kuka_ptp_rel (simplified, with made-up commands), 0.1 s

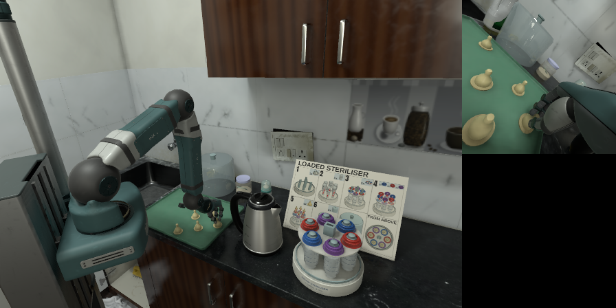R joints -35 63 122 -51 0, 435 283 42, 13 9 -99, 81 57 15, 5, tips 15 37 125, 24 55 126, 7 57 126. Torso joints 805. Base. Camera 164 -662 752, 33 86 -38, 92 -38 -7

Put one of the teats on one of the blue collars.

GRIP(0.0)
